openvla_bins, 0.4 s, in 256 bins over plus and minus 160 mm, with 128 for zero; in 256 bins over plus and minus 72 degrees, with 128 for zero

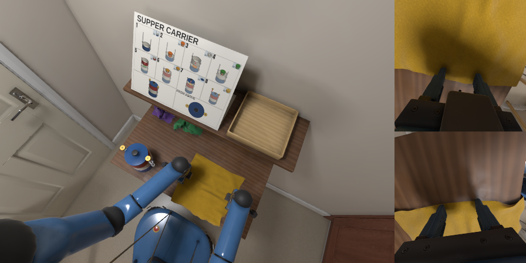R 169 354 965, -5 39 92, -47 80 -36, 60. L -68 235 1012, 2 41 91, -47 81 -36, 59. Base. Camera 1037, 2 -40 -92

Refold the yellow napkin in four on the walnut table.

128 129 130 128 128 128 162 128 129 131 128 128 128 161 128 128 128
